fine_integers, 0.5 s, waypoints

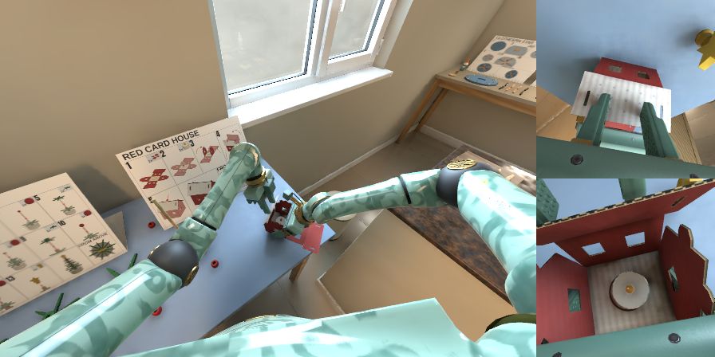R 430 -101 16, 29 50 -82, 86 -51 0, 93. L 452 -62 108, -16 -29 -94, 87 -50 1, 36. Base. Camera 120 -11 626, 66 -9 -75, -14 -99 0
42990,-10143,1576,-23751,-13599,-7472,9255,45194,-6243,10762,25448,14700,-4272,3587,0,0,0

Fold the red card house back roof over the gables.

43047,-10058,1337,-23756,-13564,-7375,9264,44488,-7534,10158,25353,14651,-4435,3587,24,0,0
